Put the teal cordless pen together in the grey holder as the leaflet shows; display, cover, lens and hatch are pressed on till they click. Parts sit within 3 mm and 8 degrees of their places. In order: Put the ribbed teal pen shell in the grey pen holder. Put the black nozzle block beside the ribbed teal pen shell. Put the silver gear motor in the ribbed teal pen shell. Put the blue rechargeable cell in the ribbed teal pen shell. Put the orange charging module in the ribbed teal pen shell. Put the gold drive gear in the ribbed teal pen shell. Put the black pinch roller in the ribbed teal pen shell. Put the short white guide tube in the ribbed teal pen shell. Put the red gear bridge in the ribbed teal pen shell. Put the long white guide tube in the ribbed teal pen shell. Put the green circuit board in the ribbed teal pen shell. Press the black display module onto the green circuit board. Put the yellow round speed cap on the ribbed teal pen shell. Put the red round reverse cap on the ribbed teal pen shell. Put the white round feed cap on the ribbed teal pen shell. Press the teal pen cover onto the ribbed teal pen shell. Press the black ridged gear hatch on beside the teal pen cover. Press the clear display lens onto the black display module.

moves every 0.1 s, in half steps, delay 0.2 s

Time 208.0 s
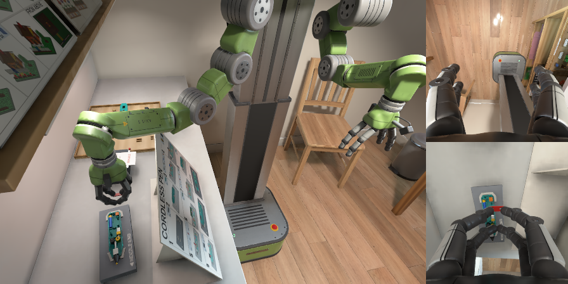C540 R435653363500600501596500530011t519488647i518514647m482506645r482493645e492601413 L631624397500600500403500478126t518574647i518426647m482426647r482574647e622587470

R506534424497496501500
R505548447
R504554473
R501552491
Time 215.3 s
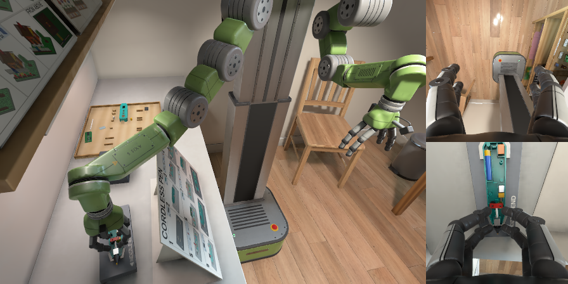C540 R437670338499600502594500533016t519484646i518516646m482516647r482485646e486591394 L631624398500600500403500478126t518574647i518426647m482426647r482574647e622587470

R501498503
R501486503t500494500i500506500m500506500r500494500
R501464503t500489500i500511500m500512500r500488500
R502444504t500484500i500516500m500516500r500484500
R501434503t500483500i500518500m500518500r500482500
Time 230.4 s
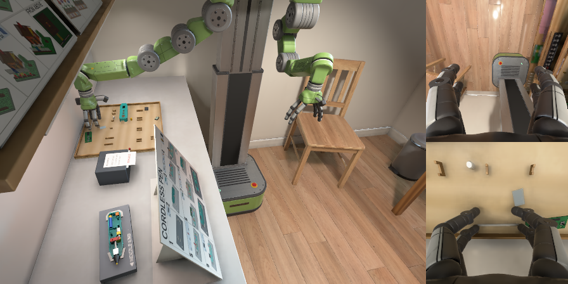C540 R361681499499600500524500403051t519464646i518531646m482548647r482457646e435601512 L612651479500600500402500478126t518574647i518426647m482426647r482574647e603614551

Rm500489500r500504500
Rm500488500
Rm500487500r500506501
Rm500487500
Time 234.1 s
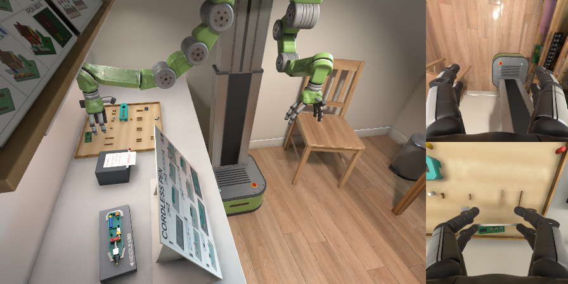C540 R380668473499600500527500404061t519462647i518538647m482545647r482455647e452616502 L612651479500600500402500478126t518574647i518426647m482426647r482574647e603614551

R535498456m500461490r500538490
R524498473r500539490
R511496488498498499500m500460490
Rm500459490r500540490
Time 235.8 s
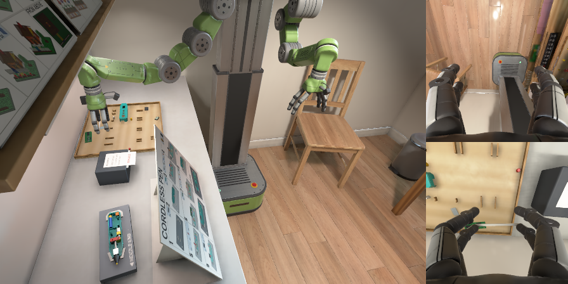C540 R390654459500600500530500405061t519462647i518538647m482545647r482455647e457607496 L612637479500600500402500478126t518574647i518426647m482426647r482574647e603601551

R501458503e500456500 L501458503e500458500
R501470503e500460500 L502470504e500468500
R503484502
hold
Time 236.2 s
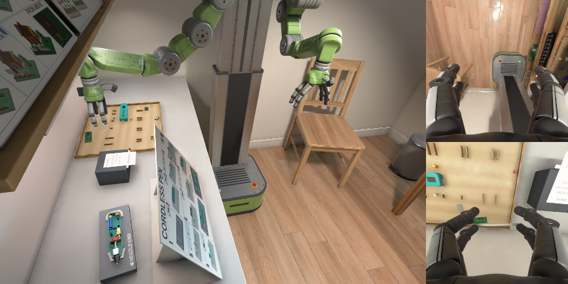C540 R390646459500600500530500405061t519462647i518538647m482545647r482455647e457597496 L612628479500600500402500478126t518574647i518426647m482426647r482574647e603592551

R502498501 L502500501
hold
L502498501
hold
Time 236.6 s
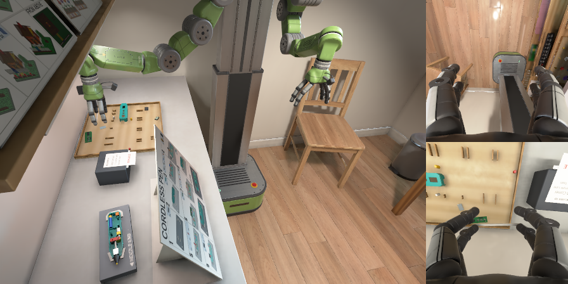C540 R390645459500600500530500405061t519462647i518538647m482545647r482455647e457595496 L612627479500600500402500478126t518574647i518426647m482426647r482574647e603590551

B503500500
B510500500
B520500500
B531500500
B540501500
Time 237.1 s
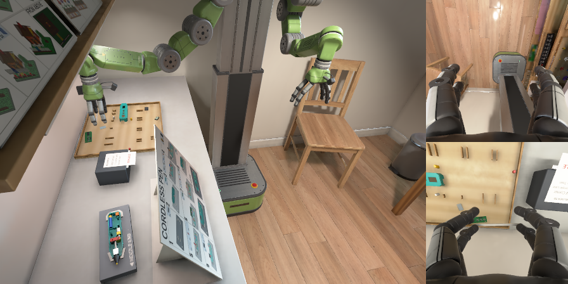C540 R390645459500600500530500405061t519462647i518538647m482545647r482455647e458595495 L612627479500600500402500478126t518574647i518426647m482426647r482574647e603590549

B547501500
B552501500
B556501500
B558501500
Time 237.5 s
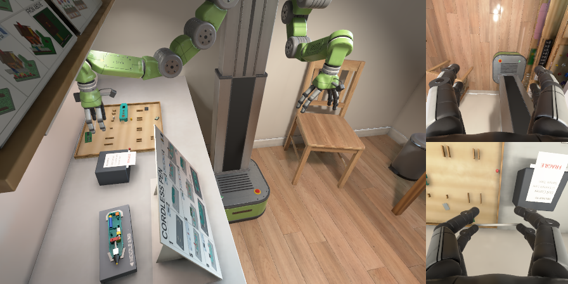C540 R394645443500600500530500405061t519462647i518538647m482545647r482455647e461595479 L616627462500600500402500478126t518574647i518426647m482426647r482574647e607590534

B557500500
B554500500
B550501500
B544501500
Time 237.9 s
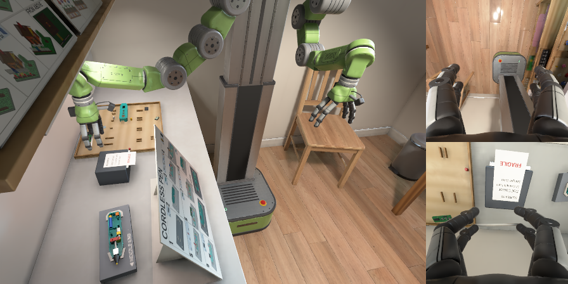C540 R399645422500600500530500405061t519462647i518538647m482545647r482455647e467595456 L621627441500600500402500478126t518574647i518426647m482426647r482574647e613590511

B536500500
B526500500
B516500500
hold
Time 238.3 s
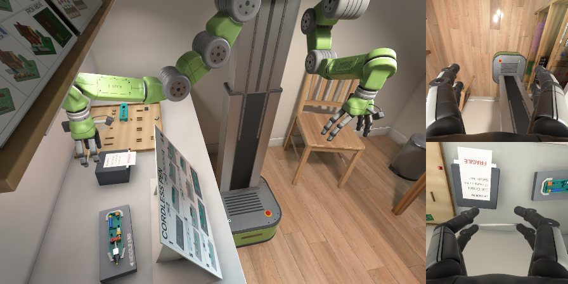C540 R405645400499600500530500405061t519462647i518538647m482545647r482455647e471595438 L626627419500600500402500478126t518574647i518426647m482426647r482574647e617590492

hold
hold
hold
hold
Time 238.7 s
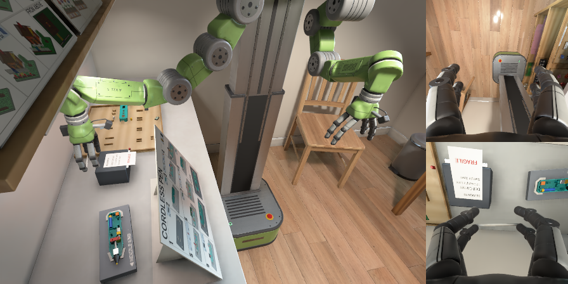C540 R405645397500600500530500405061t519462647i518538647m482545647r482455647e472595434 L627627416500600500402500478126t518574647i518426647m482426647r482574647e618590489

hold
hold
hold
hold
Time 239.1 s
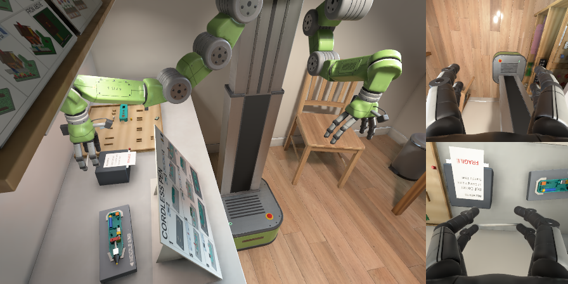C540 R405645397500600500530500405061t519462647i518538647m482545647r482455647e472595434 L627627416500600500402500478126t518574647i518426647m482426647r482574647e618590488

R504498501
R516508480
R532518457
R544526440
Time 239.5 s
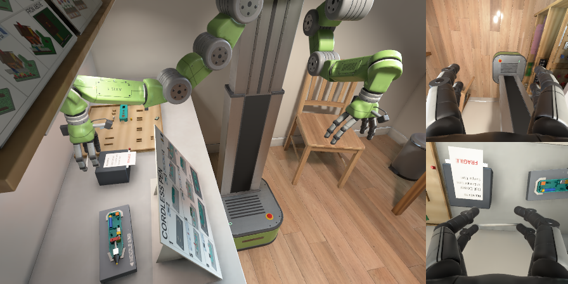C540 R405645397500600500530500405061t519462647i518538647m482545647r482455647e472595434 L627627416500600500402500478126t518574647i518426647m482426647r482574647e618590488

R551532433500498500500
R557536428
R562536424498496499500
R562538424
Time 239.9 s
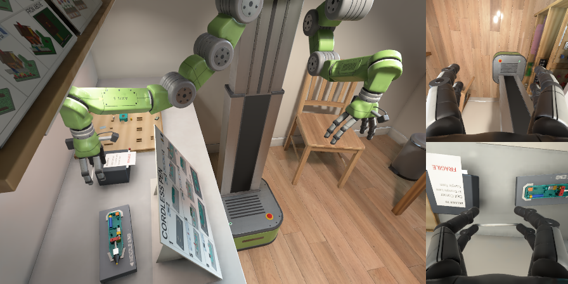C540 R414651385500600500530500405061t519462647i518538647m482545647r482455647e476596429 L627627416500600500402500478126t518574647i518426647m482426647r482574647e618590488

R559540429497496501500
R552538436
R544536443499498502500
R535536456
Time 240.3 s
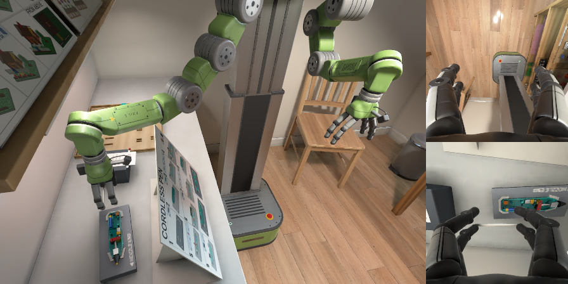C540 R426659369500600500533500405061t519462647i518538647m482545647r482455647e482597422 L627627416500600500402500478126t518574647i518426647m482426647r482574647e618590488

R525536471498498499500
R512534486
R504528498
R502516504
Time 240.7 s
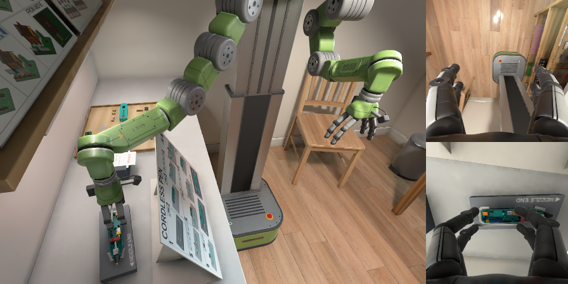C540 R434668358500600501534500406061t519462647i518538647m482545647r482455647e484595416 L627627416500600500402500478126t518574647i518426647m482426647r482574647e618590488

hold
hold
hold
hold
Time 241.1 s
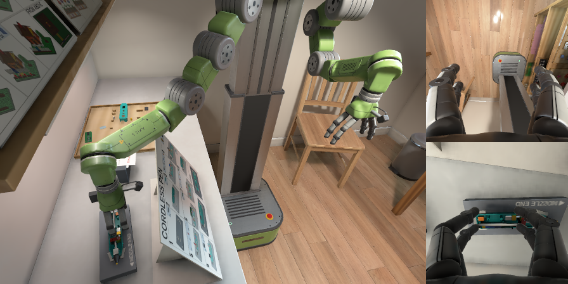C540 R434672358500600500534500406061t519462647i518538647m482545647r482455647e483594416 L627627416500600500402500478126t518574647i518426647m482426647r482574647e618590488

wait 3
R501496503
hold
hold
R501498503
hold
hold
R502500501
R501502498502498501500
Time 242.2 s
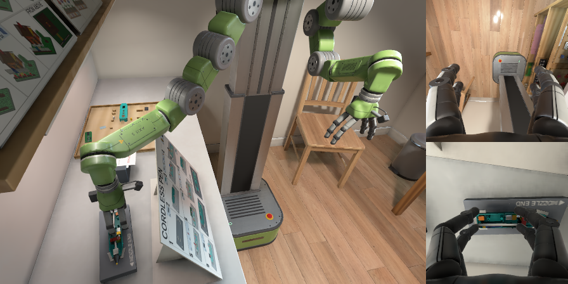C540 R434672358500600500534500406061t519462647i518538647m482545647r482455647e483594416 L627627416500600500402500478126t518574647i518426647m482426647r482574647e618590488

R501504498
R502506501
R502506501
R501504503
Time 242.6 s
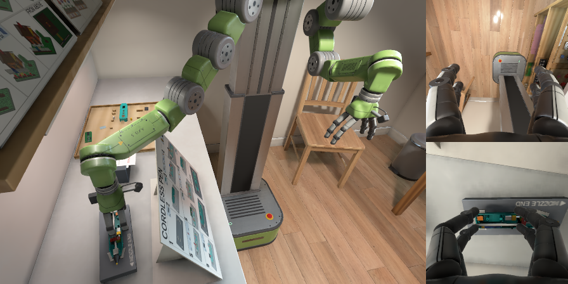C540 R434673357500600501535501406061t519462647i518538647m482545647r482455647e483593415 L627627416500600500402500478126t518574647i518426647m482426647r482574647e618590488

hold
hold
hold
hold
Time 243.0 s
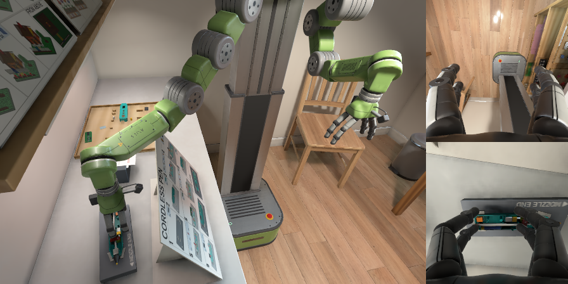C540 R434674357500600501535501406061t519462647i518538647m482545647r482455647e482593414 L627627416500600500402500478126t518574647i518426647m482426647r482574647e618590488

hold
R503498499
hold
hold
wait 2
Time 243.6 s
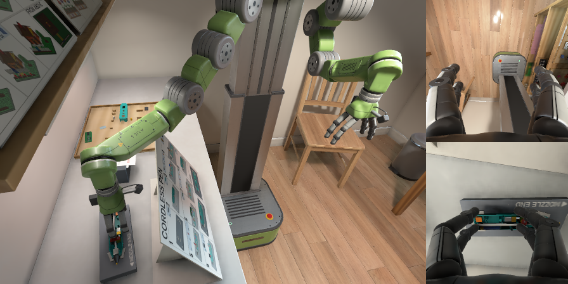C540 R434674357500600501535501406061t519462647i518538647m482545647r482455647e482592414 L627627416500600500402500478126t518574647i518426647m482426647r482574647e618590488

Rt500492500i500508500m500462492r500538492
Rt500491500i500510500m500463492r500536492
Ri500508500m500464492
hold
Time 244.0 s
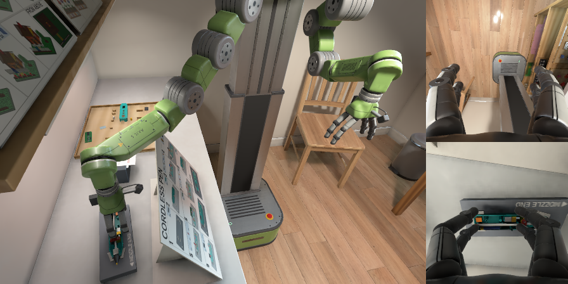C540 R434674357500600501535501406064t519460647i518539647m482545647r482455647e482593414 L627627416500600500402500478126t518574647i518426647m482426647r482574647e618590488

Rr500535493
Rm500465493
R503496502r500534493
R502492504m500466493
R501484503r500533493
R501476503m500467493
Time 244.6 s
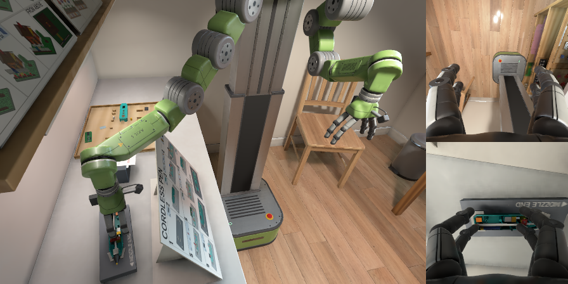C540 R434674357500600501535501406078t519453647i518547647m482545647r482455647e482593414 L627627416500600500402500478126t518574647i518426647m482426647r482574647e618590488

R502478504r500532493
R502488504m500468493
Rr500531493
hold
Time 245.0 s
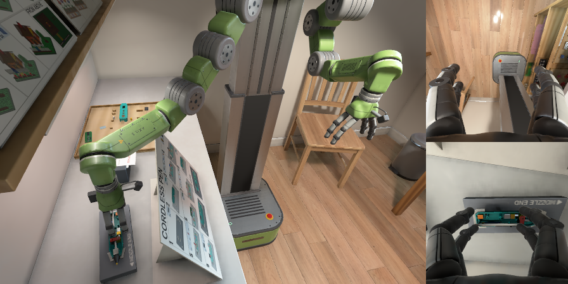C540 R434671357500600500535500406079t519453647i518547647m482545647r482455647e483594415 L627627416500600500402500478126t518574647i518426647m482426647r482574647e618590488

Rm500469494r500530494
hold
Rm500470494r500529494
R502498501
R503502499500502500500m500471494
R501506498r500528495
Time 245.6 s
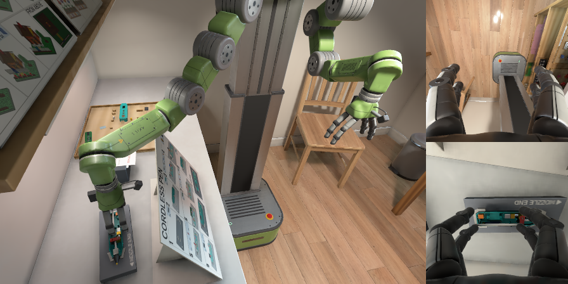C540 R434670357500600501535501406079t519453647i518547647m482545647r482455647e483594415 L627627416500600500402500478126t518574647i518426647m482426647r482574647e618590488

R503510499m500472494
R502510501r500527495
R503508502
R501506503m500473495r500526495
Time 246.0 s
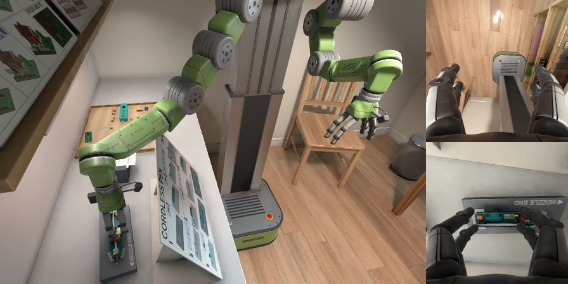C540 R434672357500600501534501406079t519453647i518547647m482545647r482455647e483593414 L627627416500600500402500478126t518574647i518426647m482426647r482574647e618590488

hold
Rm500474495r500526495
Rr500525495
Rm500475496
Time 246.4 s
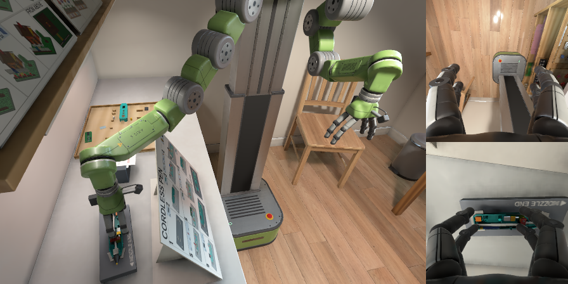C540 R434673357500600501534501406079t519453647i518547647m482545647r482454647e482592414 L627627416500600500402500478126t518574647i518426647m482426647r482574647e618590488

hold
Rm500476496r500525496
Rr500524496
Rm500477496
R503498502r500524497
R505498503m500478497r500523497
hold
Rm500479497
Rr500522497
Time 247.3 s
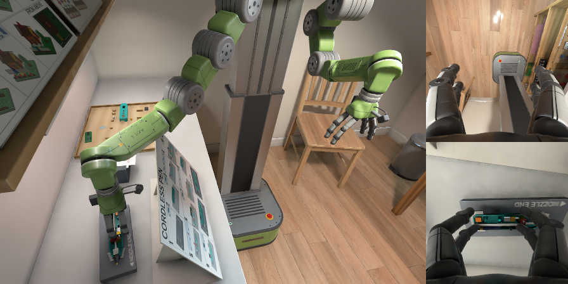C540 R434674357500600501534501406079t519453647i518547647m482545646r482454646e482592414 L627627416500600500402500478126t518574647i518426647m482426647r482574647e618590488

Rm500480497
Rr500521498
Rm500481498
hold
Rt500497500i500503500m500485499r500517499
hold
Rm500486499r500515500
Rm500487499
Rm500488500r500513500
Rm500489499r500512499
Rm500490499r500511499
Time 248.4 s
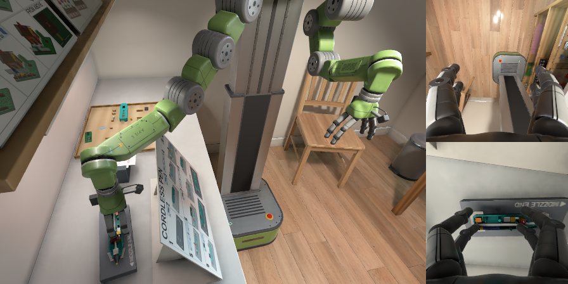C540 R434674357500600501534501406084t519450647i518550647m482546647r482455647e483593414 L627627416500600500402500478126t518574647i518426647m482426647r482574647e618590488

Rm500491499r500510499
Rr500508500
Rm500492500r500507499
Rm500493500r500506499
Rm500494500r500505499
Rm500495501r500504500
Rm500496501r500503500
Rm500497501r500502500
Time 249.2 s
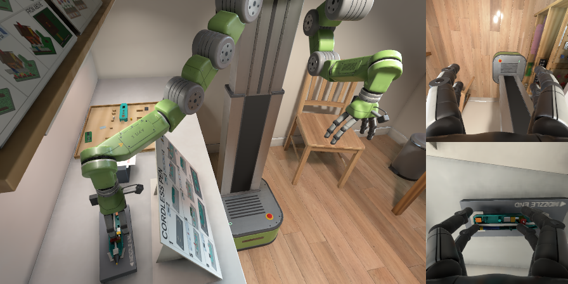C540 R434674357500600501534501406084t519450647i518550647m482546647r482455647e483593414 L627627416500600500402500478126t518574647i518426647m482426647r482574647e618590488

Rm500498500r500501500
Rm500499500r500500499
Rm500500499r500499500
Rm500501499r500498500
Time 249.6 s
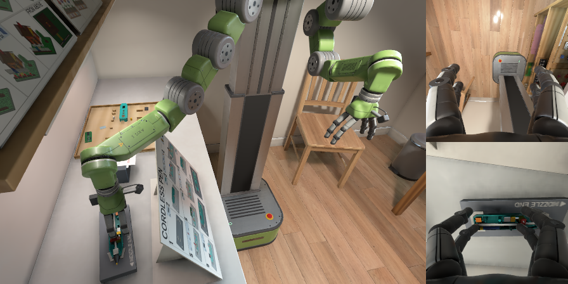C540 R434673357500600501534501406084t519450647i518550647m482545647r482455647e483593414 L627627416500600500402500478126t518574647i518426647m482426647r482574647e618590488

Rm500503499r500497500
Rm500505500r500497500
Rr500497500
Rm500505500
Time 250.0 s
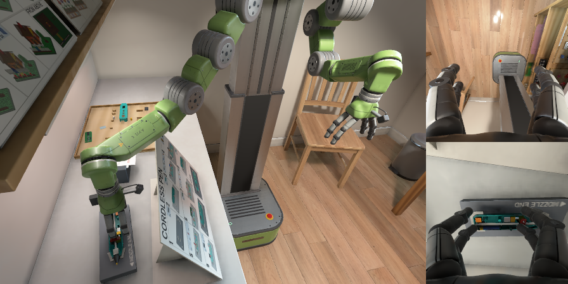C540 R434674357500600501534501406084t519450647i518550647m482546647r482453647e483593414 L627627416500600500402500478126t518574647i518426647m482426647r482574647e618590488

Rm500505500
Rm500506500
Rm500506500
Rm500507500
hold
Rm500508500
Rm500508499
Rm500509499
R502500501502500501500
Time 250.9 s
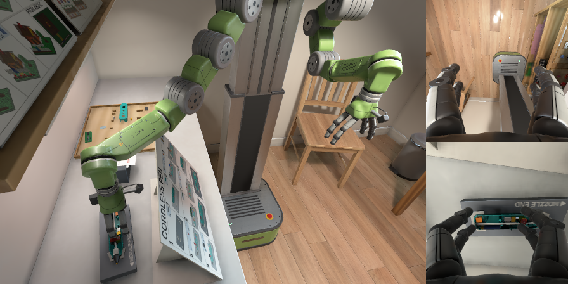C540 R434673357500600501534501406084t519450647i518550647m482548647r482450647e483593414 L627627416500600500402500478126t518574647i518426647m482426647r482574647e618590488

R502496504
R500494507m500499500
R500490507m500495501
R499486504
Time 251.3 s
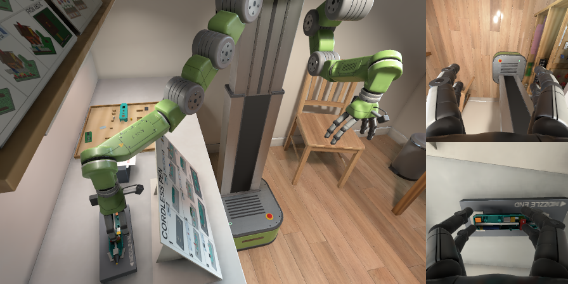C540 R434674357500600501534501406084t519450647i518550647m482556646r482450647e483593414 L627627416500600500402500478126t518574647i518426647m482426647r482574647e618590488

R502484504
R502482501m500498500
R502486501
hold
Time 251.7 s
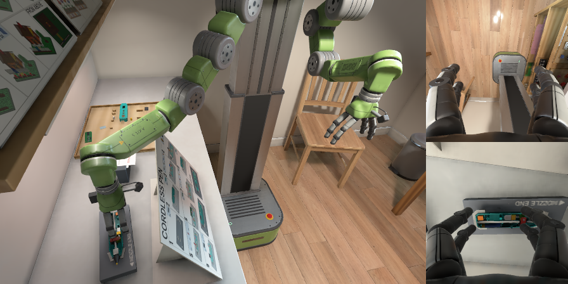C540 R434671357500600501534501406084t519450647i518550647m482552647r482450647e483593415 L627627416500600500402500478126t518574647i518426647m482426647r482574647e618590488

hold
R499476509m500499500r500501500
R491454520t500504500i500496500m500495500r500505500
R475452543
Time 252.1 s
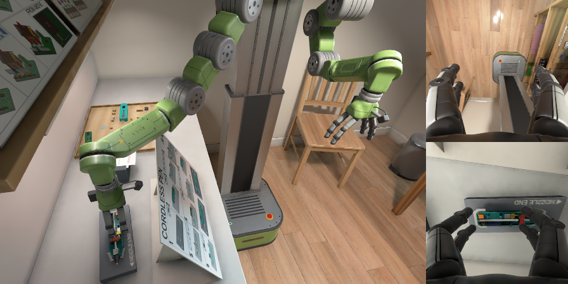C540 R434670357500600501534501406084t519450647i518550647m482551647r482450647e483594415 L627627416500600500402500478126t518574647i518426647m482426647r482574647e618590488

R462460566t500504500i500496500m500495500
R452468584t500499500m500498500r500502500
R445472591499498497500t500503500i500493500m500493500r500508500
R442476594t500501500i500499500m500499500r500501500
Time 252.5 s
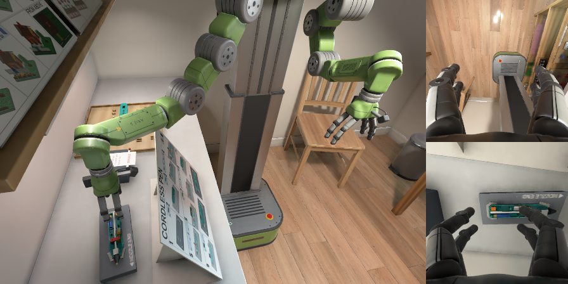C540 R429661365499600501534501406077t519453647i518546647m482546647r482454647e483597420 L627627416500600500402500478126t518574647i518426647m482426647r482574647e618590488

R442476594t500503500i500495500m500495500r500504500
R445478593t500500499i500502500m500502500r500496500
R444476592r500497500
R445476593501500498500t500499500m500503500
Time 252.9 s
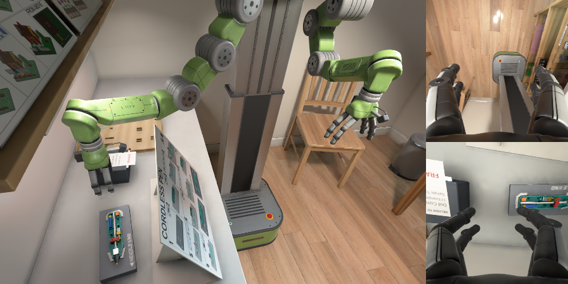C540 R417656384501600500535500406072t519455647i518543647m482543647r482458647e479598430 L627627416500600500402500478126t518574647i518426647m482426647r482574647e618590488

R444476595501498498500
R442478594
R444478592
R447478587
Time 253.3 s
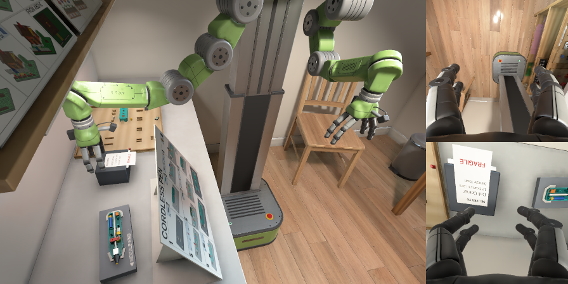C540 R405651404501600500535500406074t519455647i518544647m482544647r482456647e473597437 L627627416500600500402500478126t518574647i518426647m482426647r482574647e618590488

R453480582
R458480571501500498500
R464484563
R469486552
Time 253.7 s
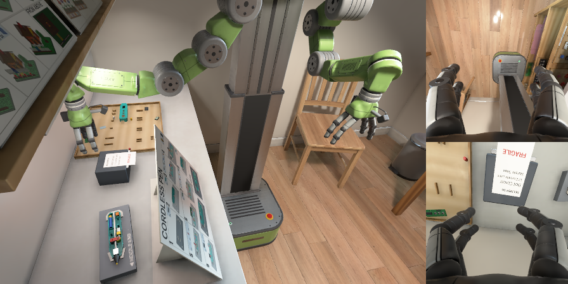C540 R393647422502600500536499407074t519455647i518544647m482545647r482455647e466593444 L627627416500600500402500478126t518574647i518426647m482426647r482574647e618590488

R477488540
R487492523
hold
R502498501
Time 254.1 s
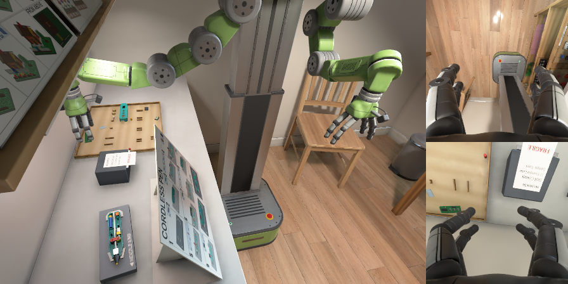C540 R386645433503600500536499407074t519455647i518544647m482545647r482455647e460588448 L627627416500600500402500478126t518574647i518426647m482426647r482574647e618590488

hold
hold
hold
R503498499500498500500
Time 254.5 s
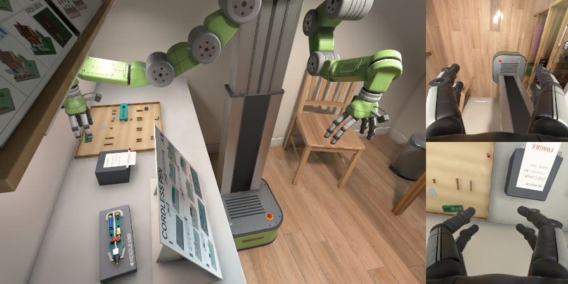C540 R385644434503600501536500407074t519455647i518544647m482545647r482455647e459587449 L627627416500600500402500478126t518574647i518426647m482426647r482574647e618590488

hold
hold
hold
B497500500
B487500500
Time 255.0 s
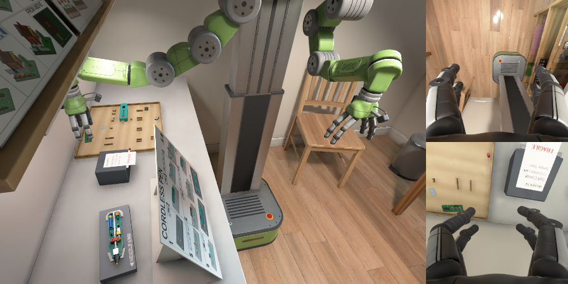C540 R385644434503600501537500407074t519455647i518544647m482545647r482455647e459587449 L627627416500600500402500478126t518574647i518426647m482426647r482574647e618590488

B473500500
R500498510 B461499499
B452499499
B446499499
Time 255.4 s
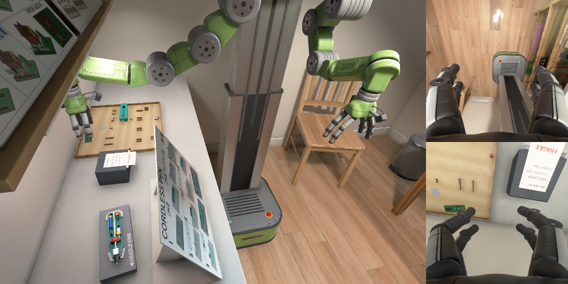C540 R385645436503600501537500407074t519455647i518544647m482545647r482455647e458587454 L627628418500600501402500478126t518574647i518426647m482426647r482574647e617590494

B444500499
B448500499
B456499499
R506498492 B467499499
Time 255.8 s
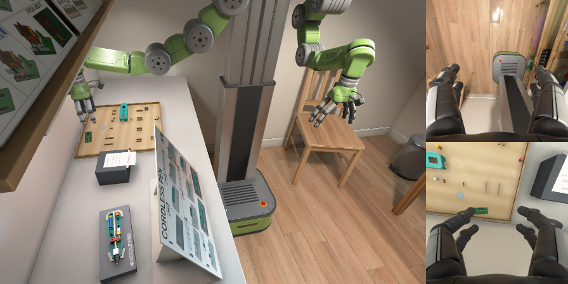C540 R378645462503600500536499407074t519455647i518544647m482545647r482455647e453587476 L620627444500600500402500478126t518574647i518426647m482426647r482574647e611590515

B480500499
hold
hold
hold
